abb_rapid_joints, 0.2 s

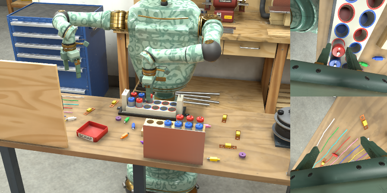R joints 119 89 -107 124 -125 115 -145, 348 -411 177, 0 0 -100, 62 78 0, 110. L joints 96 8 -103 111 112 -93 41, 338 -21 76, 0 0 -100, 100 0 0, 39. Torso joints 341. Base. Camera 1828 294 917, -85 -19 -49, -21 98 -1
T_ROB_R: MoveAbsJ [118.9,88.9,-107.4,124.0,-124.9,115.0,-144.6], vmax, fine, tool0;
T_ROB_R: g_MoveTo 110.0;
T_ROB_L: MoveAbsJ [95.6,8.3,-103.3,111.1,111.7,-93.2,41.3], vmax, fine, tool0;
T_ROB_L: g_MoveTo 38.9;
Set_torso [341.2];
Set_base [0.0,0.0,0.0];

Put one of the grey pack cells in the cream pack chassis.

T_ROB_L: MoveAbsJ [95.7,8.2,-103.3,111.1,111.9,-93.2,41.4], vmax, fine, tool0;
T_ROB_L: g_MoveTo 46.2;
